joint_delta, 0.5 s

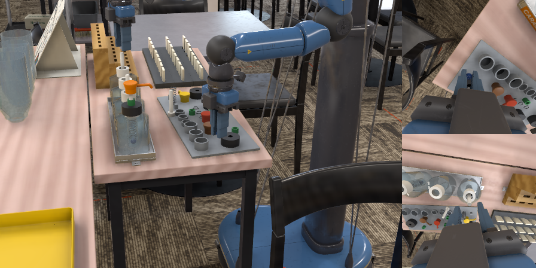R joints -13 23 85 0 -108 -5, 557 -104 212, 1 0 -100, 30 -95 0, 40. L joints 8 -15 103 0 -89 20, 339 251 65, 0 0 -100, 47 -88 0, 14. Torso joints 828. Base. Camera 664 1560 697, -19 -88 -43, -98 20 1

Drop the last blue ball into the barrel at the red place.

R477395592501508514500 L354602478500416533498 B500500500
